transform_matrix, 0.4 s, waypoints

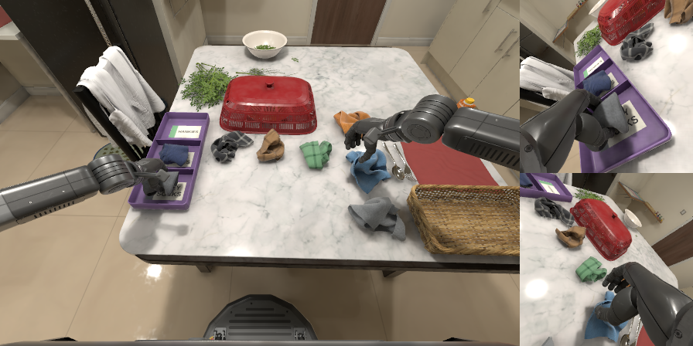R 513 -272 161, 0 0 -100, 94 34 0, 40, tips 15 20 124, 21 74 125, 4 74 125, -12 75 122, -28 77 109. L 477 308 46, 0 0 -100, -100 3 0, 15, tips 15 -34 124, 21 -64 126, 4 -64 125, -12 -59 122, -28 -61 109. Base. Head 0 52. Camera 77 0 644, 60 0 -80, 0 -100 0
right matrix: -0.341 0.940 -0.001 0.513 0.940 0.341 -0.004 -0.272 -0.003 -0.002 -1.000 0.161; gripper: 0.040; thumb: 0.015 0.020 0.124; index: 0.021 0.074 0.125; middle: 0.004 0.074 0.125; ring: -0.012 0.075 0.122; little: -0.028 0.077 0.109
left matrix: -0.033 -0.999 -0.003 0.477 -0.999 0.033 0.001 0.308 0.000 0.003 -1.000 0.046; gripper: 0.015; thumb: 0.015 -0.034 0.124; index: 0.021 -0.064 0.126; middle: 0.004 -0.064 0.125; ring: -0.012 -0.059 0.122; little: -0.028 -0.061 0.109
base: 0.000 0.000 0.000
head: 0.001 0.906

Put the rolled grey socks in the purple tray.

right matrix: -0.339 0.941 -0.003 0.513 0.941 0.339 -0.006 -0.273 -0.005 -0.005 -1.000 0.160; ring: -0.012 0.074 0.122; little: -0.028 0.076 0.109
left matrix: -0.012 -1.000 -0.007 0.477 -1.000 0.012 0.002 0.307 -0.002 0.007 -1.000 0.035; gripper: 0.014; thumb: 0.014 -0.034 0.124; index: 0.021 -0.064 0.125; middle: 0.004 -0.064 0.124; little: -0.027 -0.062 0.109
head: -0.001 0.904
